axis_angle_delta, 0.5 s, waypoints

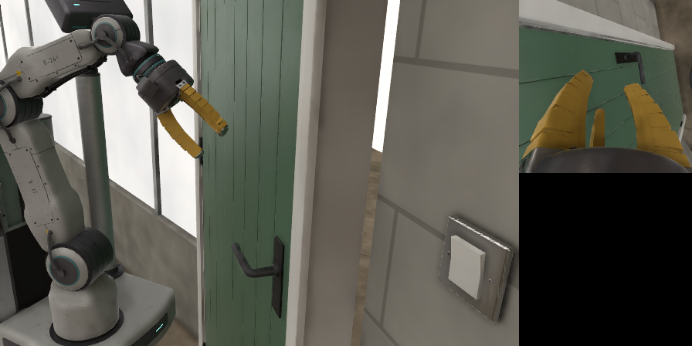R 345 74 1249, 70 18 -69, -52 -53 -67, 57. Camera 755 -567 1436, -42 85 -31, 89 45 3

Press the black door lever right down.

position: 0.0 0.0 -11.9; gripper: 5.6
